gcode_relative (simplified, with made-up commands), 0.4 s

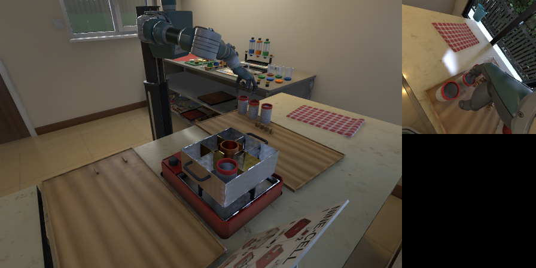R 436 116 901, 0 0 -100, 99 15 0, 65, tips 15 7 124, 24 87 125, 7 87 125, -10 40 66, -22 39 60. Base. Camera 831 -929 1277, -47 72 -50, 84 54 -2

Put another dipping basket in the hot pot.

G91 G1 X-7.6 Y21.5 Z-15.0 A-0.1 B0.1 C1.0 S65.7
